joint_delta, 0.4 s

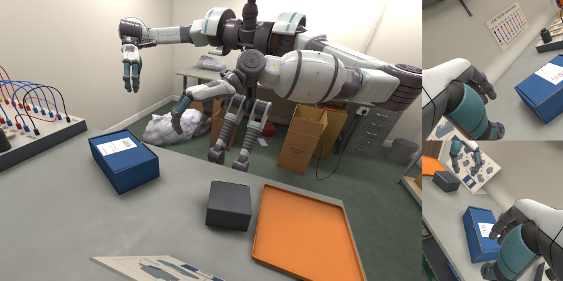R joints 75 75 -49 127 78 -50 8, 610 -245 239, 14 12 -98, 73 66 18, 49, tips 21 24 153, 30 93 154, 6 93 154. L joints 96 59 -79 124 36 -52 57, 716 133 221, 32 -14 -94, -87 36 -35, 50, tips 21 -23 153, 30 -93 155, 6 -93 154. Torso joints 472. Base. Camera 1118 454 491, -74 -44 -51, -55 83 9

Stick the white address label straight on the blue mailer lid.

R499511504512506500504501t500499500i500500500m500500500 Lt500500500m500501500 B500500500
